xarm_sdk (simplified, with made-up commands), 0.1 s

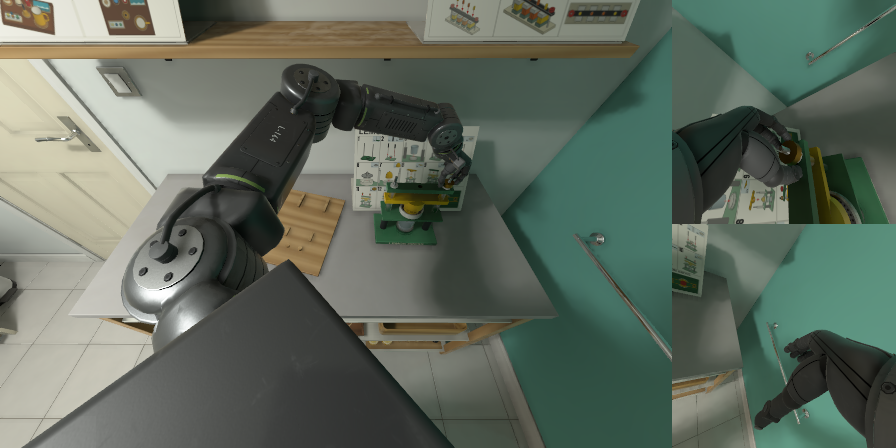R 519 -229 406, 0 0 -100, 100 0 0, 81, tips 13 -10 103, 18 89 104, 3 90 105, -11 90 102, -24 88 86. L 664 203 234, -1 0 -100, -94 35 1, 33, tips 12 -14 104, 19 -61 105, 1 -60 105, -9 -35 49, -19 -34 45. Base. Head 48 52. Camera 104 57 662, 41 46 -79, 74 -67 0
right.set_servo_cartesian([519.3, -228.7, 406.2, -179.9, 0.0, 90.0])
right.set_gripper_position(850)
right.move_thumb(12.5, -10.4, 103.3)
right.move_index(17.8, 89.0, 104.3)
right.move_middle(3.3, 89.6, 105.3)
right.move_ring(-10.6, 89.9, 102.2)
right.move_little(-23.7, 87.8, 85.8)
left.set_servo_cartesian([663.8, 202.5, 234.0, 179.2, -0.1, -110.4])
left.set_gripper_position(353)
left.move_thumb(12.0, -14.3, 104.0)
left.move_index(19.3, -60.9, 105.0)
left.move_middle(1.0, -59.8, 105.1)
left.move_ring(-8.8, -35.0, 49.4)
left.move_little(-18.5, -34.1, 45.0)
base.move(0.0, 0.0, 0.0)
head.move(48.0, 52.0)

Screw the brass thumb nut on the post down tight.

right.set_servo_cartesian([519.9, -230.1, 405.7, -179.9, -0.1, 90.0])
left.set_servo_cartesian([664.9, 201.4, 235.3, 180.2, -0.1, -92.2])
left.set_gripper_position(356)
left.move_thumb(12.5, -15.8, 104.6)
left.move_index(19.5, -63.1, 105.1)
left.move_middle(4.3, -61.6, 105.4)
left.move_ring(-8.9, -33.7, 53.3)
left.move_little(-17.4, -32.7, 48.1)
base.move(-0.1, 0.0, 0.0)
